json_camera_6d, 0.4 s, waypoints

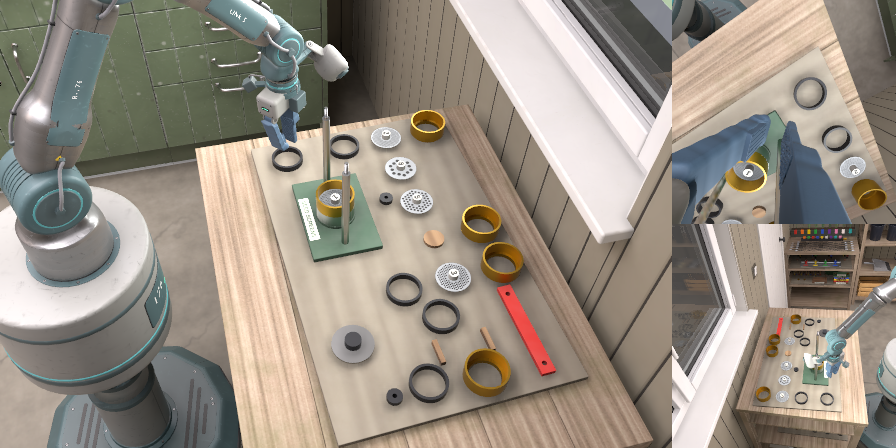R -102 -186 1501, 3 62 78, 55 -66 51, 19. Base. Camera 1182, 0 -64 -77
{"arm": {"position": [-0.102, -0.186, 1.501], "rotation": [-0.837, -0.413, 0.358, 0.546, -0.663, 0.512], "gripper": 0.019}, "base": [0.000, 0.000, 0.000]}

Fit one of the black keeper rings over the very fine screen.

{"arm": {"position": [-0.108, -0.190, 1.600], "rotation": [-0.906, -0.326, 0.272, 0.424, -0.715, 0.556], "gripper": 0.019}, "base": [0.000, 0.000, 0.000]}
